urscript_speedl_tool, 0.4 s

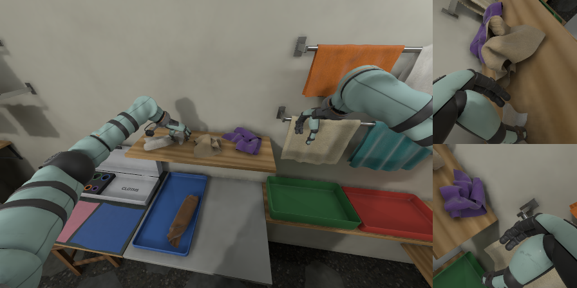R 275 272 414, 0 100 0, -8 0 100, 44, tips 13 11 105, 17 68 105, 4 67 105. L -163 400 581, -5 97 25, -98 1 -21, 41, tips 13 -12 105, 17 -67 105, 4 -66 105. Base. Head 9 36. Camera 769, 0 59 81, 100 0 0

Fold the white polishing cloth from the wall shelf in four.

speedl(in_tool([0.000, 0.000, 0.000, 0.00, 0.00, 0.00]), a=5) # right
rq_move(114) # right
set_thumb([0.000, 0.000, 0.000]) # right
set_index([0.000, 0.000, 0.000]) # right
set_middle([0.000, 0.000, 0.000]) # right
speedl(in_tool([-0.001, -0.003, 0.040, 0.00, 0.00, 0.00]), a=5) # left
rq_move(124) # left
set_thumb([0.000, 0.000, 0.000]) # left
set_index([0.000, 0.000, 0.000]) # left
set_middle([0.000, 0.000, 0.000]) # left
set_base([0.000, 0.000, 0.000])
set_head([0.00, 0.00])
